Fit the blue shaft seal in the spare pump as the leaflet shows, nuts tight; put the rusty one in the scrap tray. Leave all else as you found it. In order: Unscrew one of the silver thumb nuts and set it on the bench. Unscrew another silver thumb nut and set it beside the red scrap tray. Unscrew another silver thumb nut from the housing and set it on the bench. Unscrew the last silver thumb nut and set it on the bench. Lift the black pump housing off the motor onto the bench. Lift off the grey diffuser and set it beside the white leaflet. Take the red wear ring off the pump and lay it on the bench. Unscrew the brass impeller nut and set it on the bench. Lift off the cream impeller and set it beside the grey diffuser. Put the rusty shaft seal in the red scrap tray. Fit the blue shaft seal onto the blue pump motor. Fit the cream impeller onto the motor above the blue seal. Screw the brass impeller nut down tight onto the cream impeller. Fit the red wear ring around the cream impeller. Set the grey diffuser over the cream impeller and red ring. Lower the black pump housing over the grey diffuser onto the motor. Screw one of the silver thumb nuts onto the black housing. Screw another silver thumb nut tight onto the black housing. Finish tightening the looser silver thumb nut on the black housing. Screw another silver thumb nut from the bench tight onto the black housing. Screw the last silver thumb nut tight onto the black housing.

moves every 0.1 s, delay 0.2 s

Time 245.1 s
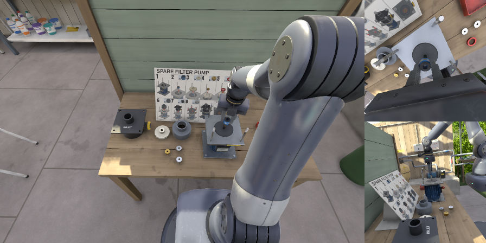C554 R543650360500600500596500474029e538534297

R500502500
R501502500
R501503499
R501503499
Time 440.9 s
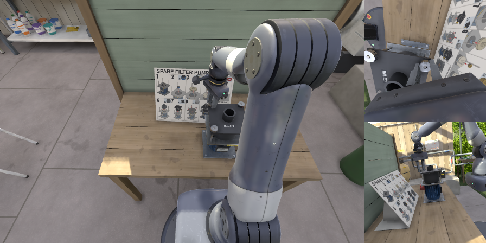C554 R527642376499600499465500594025e533538305

R500500499498559499500
R500500499498558499500
R501500500498559499500
R501500500499559499500
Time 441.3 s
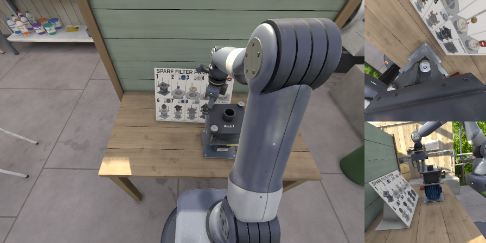C554 R527642376499600500550501587025e532538305

R501500500499559499500
R501500500499559499500
R501500500499559499500
R501500500499559498500
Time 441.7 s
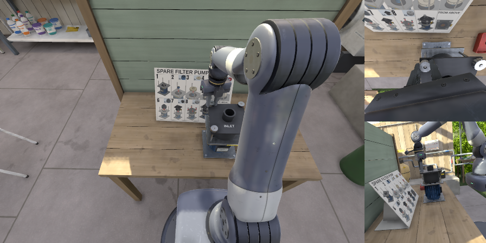C554 R527642376499600499599501515025e532538305

R501500500499558498500
R501500500499558498500
R501500500499559498500
R501500500499559498500
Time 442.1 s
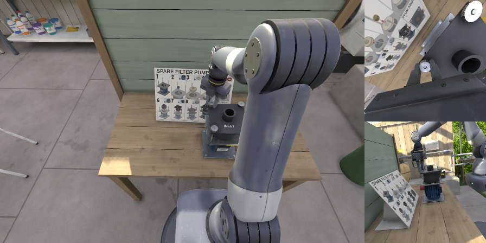C554 R526642376499600499574500433025e532538305

R501499499499559498500
R501499499499560498500
R501499499498559499500
R501500499498558499500
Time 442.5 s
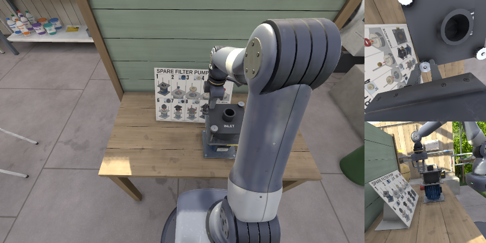C554 R526642376499600500494500400025e532538305

R501499499498556499500
R501499499499544499500
R501499499499529499500
R501499499499515499500
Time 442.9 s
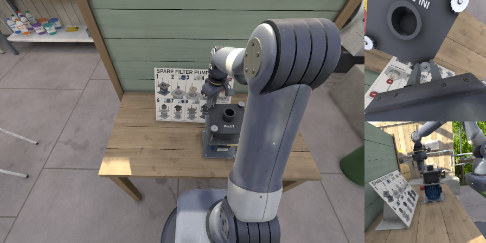C554 R526642376499600500419499442025e532538305

hold
hold
hold
hold
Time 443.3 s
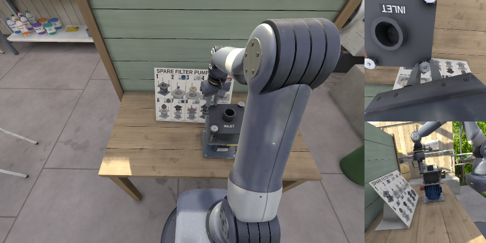C554 R527642376500600499406499466025e532538305

hold
R501499498
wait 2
R502499498500490500511
R502499498500477500500
R501499498500461500500
R500499499500448501500
R500499500500442501500
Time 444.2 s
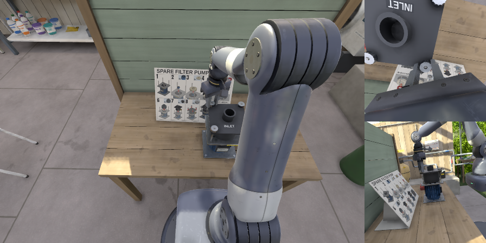C554 R527642376500600499413499451035e532538305

R501499500500442501500
R500499499500442501500
R500499499501441502500
R501499499501441502500
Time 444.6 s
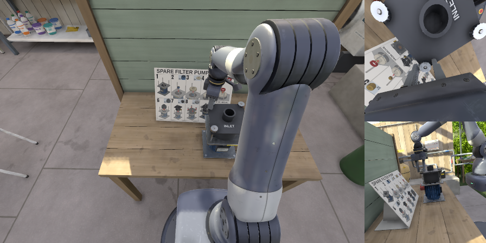C554 R527642376500600499478499403036e532538305

R501499499500442501500
R500500499500442501500
R500500500501441501500
R501499499501441501500
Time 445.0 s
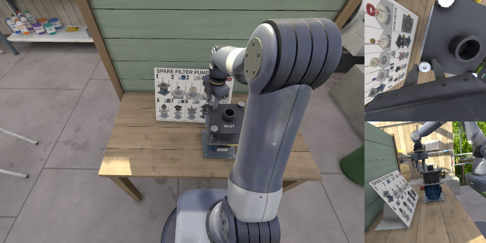C554 R527642376500600499562499421036e532538305

R501499499500441501500
R501499499500441501500
R500499500501442501500
R500499499501442501500
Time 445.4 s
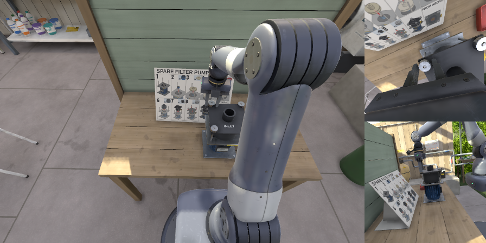C554 R527642376500600499600500500036e532538305

R500499499500441501500
R501499499500441501500
R501500500501441501500
R501499499501441501500
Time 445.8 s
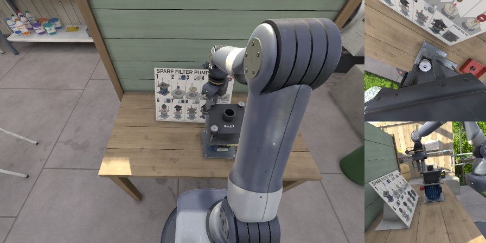C554 R527641376500600499564501577036e532538305

R500499499500441501500
R500499499500441501500
R500500500500442501500
R501499499501442501500
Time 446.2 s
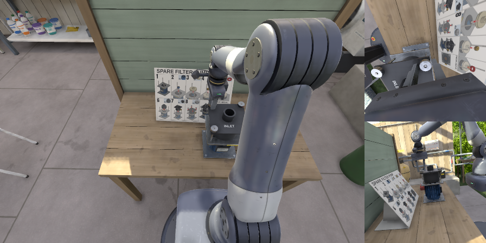C554 R527641376500600499479501598036e532538305

R501499499501443502500
R501499499500457501500
R500500500500473500464
R500499499500495500500
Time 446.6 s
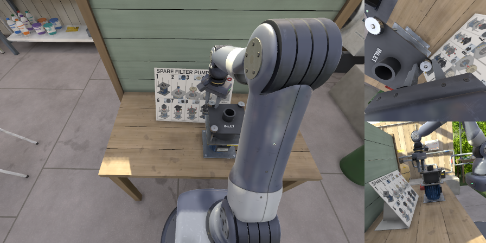C554 R527641376499600499411500546036e532538305

R501499499500517500500
R501499499500537500500
R501499499500552499500
R502499499500558499500
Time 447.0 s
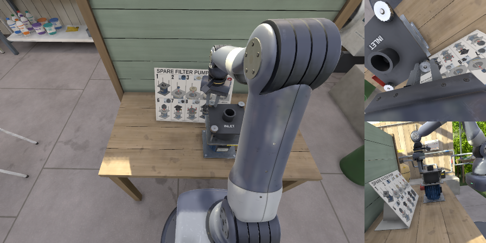C554 R527641376500600499407500536026e532538305

R502499499499558499500
R502499499499558498500
R502499499499558498500
R502499499498559498500
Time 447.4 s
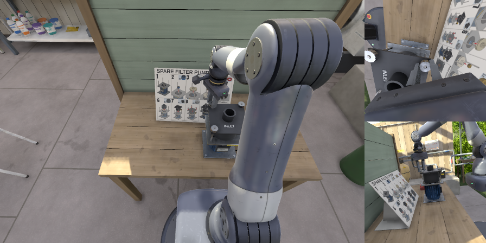C554 R527641376499600499464500593025e533538304

R502499499498560498500
R502499498498558499500
R502499498498559499500
R502499498498558499500
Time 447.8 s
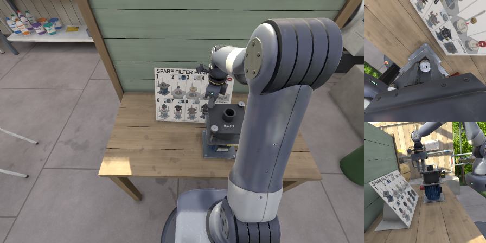C554 R527641376499600500550500587025e532538304

R502499498498558499500
R502499498498559499500
R501499498498559499500
R501499498499559499500
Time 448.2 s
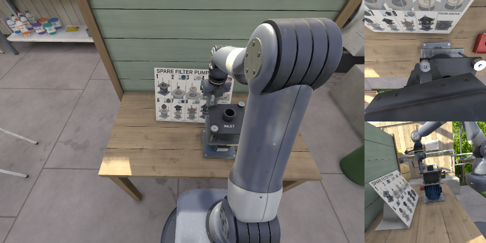C554 R527641376499600500599501516025e533538304

R501499498499559499500
R501499498498559498500
R501499498498559498500
R501499498499559499500
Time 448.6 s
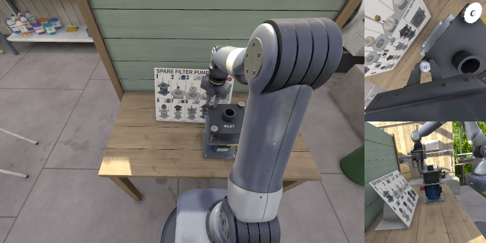C554 R527641376499600500574501433025e533538304

R501499498499559499500
R501499499498558498500
R501499499498559498500
R501499499498559499500
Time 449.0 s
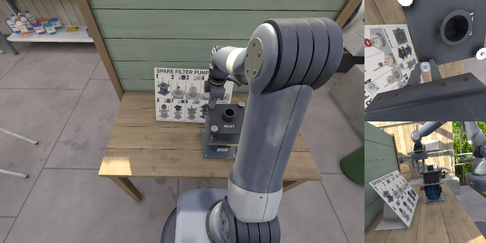C554 R527641376499600500494500400025e533537304

R501499499499556499500
R501499499499544499500
R501499499499529500500
R501499499499514500500
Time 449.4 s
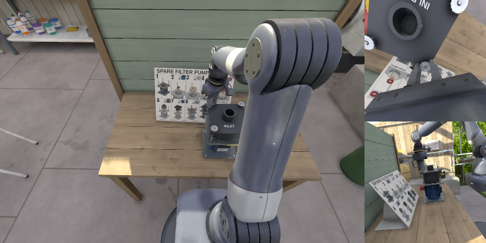C554 R527642376500600500419499441025e532538304

R501499499499505500500
hold
hold
R501499499499489500511
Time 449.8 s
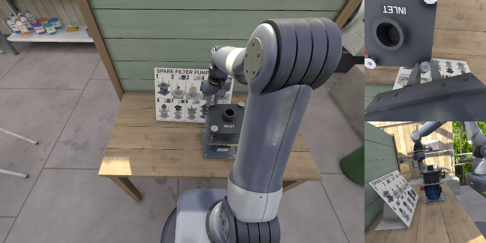C554 R527642376499600499406499466025e532538305

R501499499500477500500
R501499499500462501500
R500500499500448501500
R500500499500443501500
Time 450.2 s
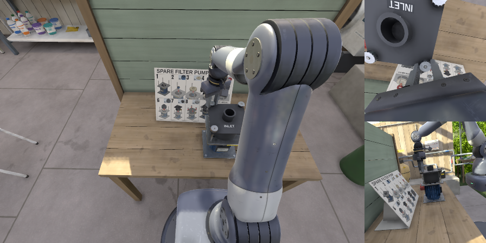C554 R527641376500600499413500451034e532538304

R500500499500441501500
R501499500500442501500
R501499500501441501500
R501499499501442501500
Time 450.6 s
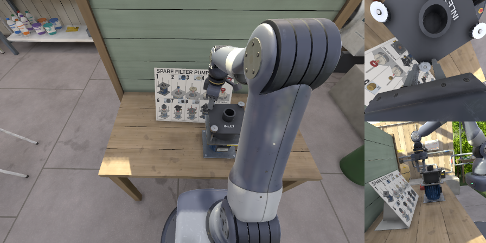C554 R527642376500600499477499403036e532538305

R500500499500441501500
R500500499500441501500
R500499499500441501500
R501499499501442501500
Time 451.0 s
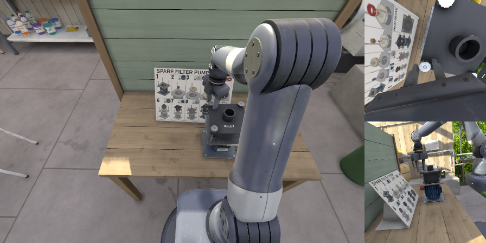C554 R527642376500600499562499422036e532538305

R501499500501442501500
R501499499500442501500
R500500499500442501500
R500500500500442501500
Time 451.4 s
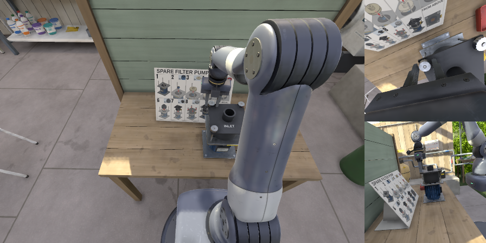C554 R527641376500600499600500500036e532538305

R500500500500441501500
R501499499501441501500
R501499499501440501500
R500499499500441501500
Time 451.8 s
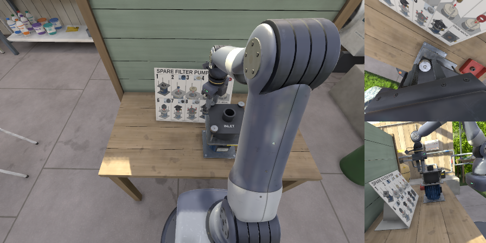C554 R527642376500600499564501577036e532538305

R500500499500442501500
R501500499501441501500
R501499499501442501500
R500499500500441501500
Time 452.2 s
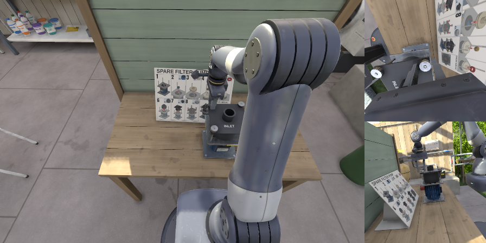C554 R527642376500600499479501598036e532538305

R500499500500444501500
R501500499501456501500
R501500499501473500464
R500499499500495500500
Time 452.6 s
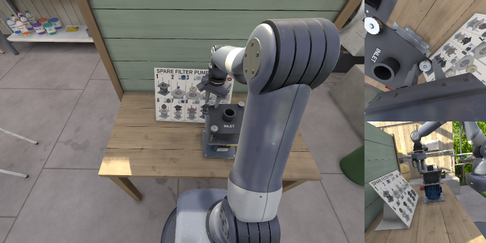C554 R527641376500600499411500546036e532538305

R500499500500516500500
R501499499500538500500
R501499499500552499500
R501499499500557499500
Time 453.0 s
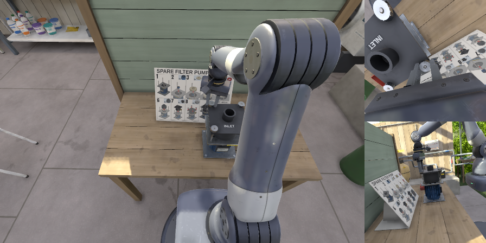C554 R527642376500600499407500536026e532538305

R501499499499558499500
R501499499499559498500
R501499499499559498500
R501499499499558499500
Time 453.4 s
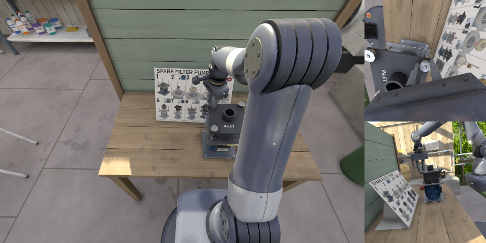C554 R527642376499600500463500593025e532538305

R501499499499558499500
R501499499499559499500
R501499499499559499500
R501499499499559499500
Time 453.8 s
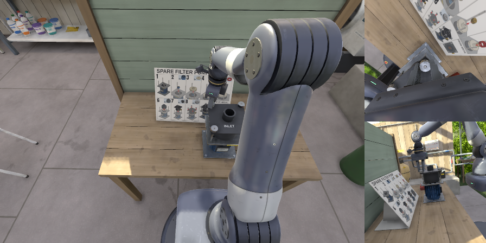C554 R527642376500600500550500587025e532538304

R501499499499559499500
R501499499499559499500
R501499499499559499500
R501499499499559499500
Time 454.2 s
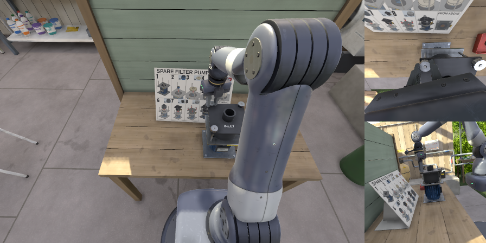C554 R527642376500600500599500515025e532538304

R501499499499559499500
R501499499499559499500
R501499499499558499500
R501499499499559499500
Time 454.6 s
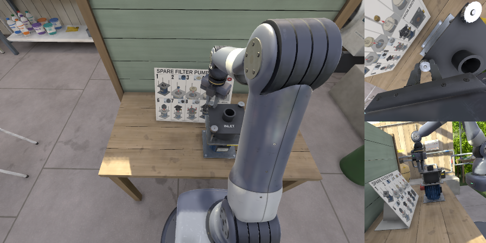C554 R527642376499600500574500432025e532538305

R501499499498558499500
R501499499498559499500
R501499499498560499500
R501499499498558499500
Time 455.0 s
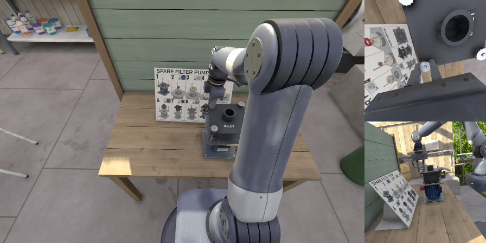C554 R527642376499600500495500400025e532538304

R501499499499557499500
R501499499499544499500
R501499499499528499500
R501499499499515499500
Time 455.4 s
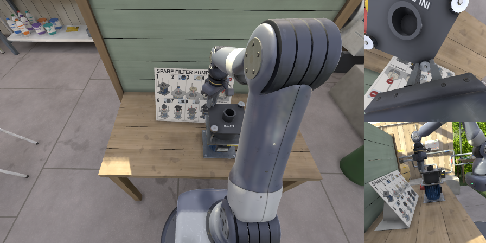C554 R527642376499600500419500442025e532538305

hold
hold
R501499499500490500511
R501499499500478500500
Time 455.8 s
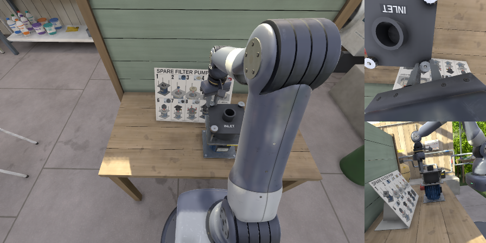C554 R527642376500600499406500465025e532538305

R501499499500462500500
R500500500500448501500
R500500500500443501500
R501500499500442501500
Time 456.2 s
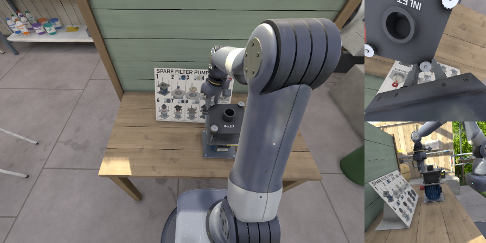C554 R527642376500600499423500436036e532538305

R501499499500442501500
R500499499500441501500
R500499499501441501500
R500500499501441501500
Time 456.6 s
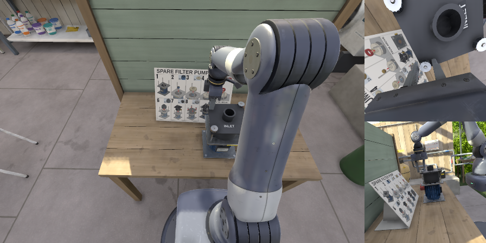C554 R527642376500600499500499400036e532538305

R501499499500441501500
R501499499500441501500
R501500500500442501500
R500500500500441501500
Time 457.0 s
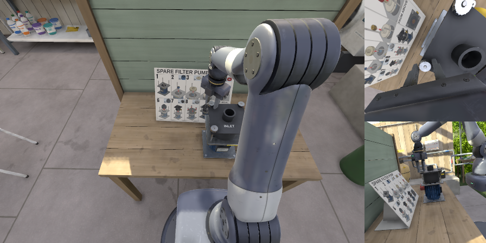C554 R527642376500600499578499438036e532538305

R500499499500442501500
R500499499501442501500
R501499499501441501500
R501500499500441501500
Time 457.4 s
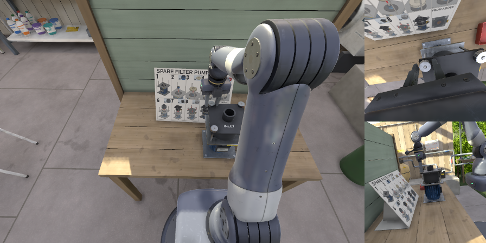C554 R527642376500600499598500522036e532538305

R501500499500441501500
R500499500501442501500
R500499499501441501500
R501499499501442500500
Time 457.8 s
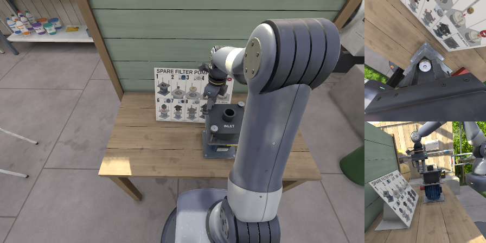C554 R527642376500600499544501590036e532538305

R501500499501442500500
R500500499500442501500
R500499499500441501500
R501499500500444501500
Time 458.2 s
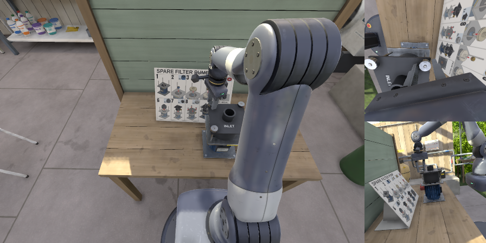C554 R527642376500600500458500591036e532538305

R501499499500456500500
R500500499501472500464
R500500499501495501500
R501499500500516500500
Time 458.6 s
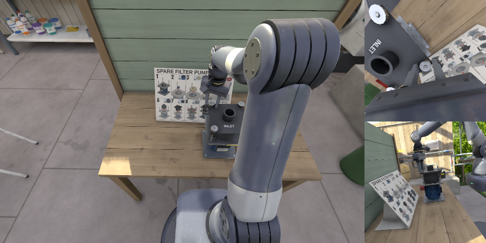C554 R527642376500600499406501533036e532538305

R501499500499537499500
R501499499500551499500
R501499499500557499500
R501499499499557499500
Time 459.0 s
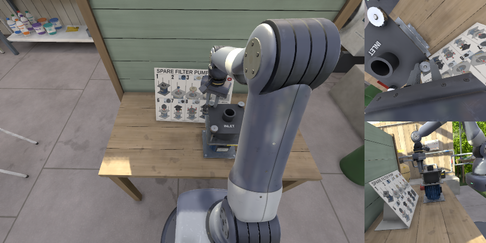C554 R527642376500600499413500550025e532538305

R501499499499557499500
R501499499499557499500
R501499499499557499500
R501499499499557499500
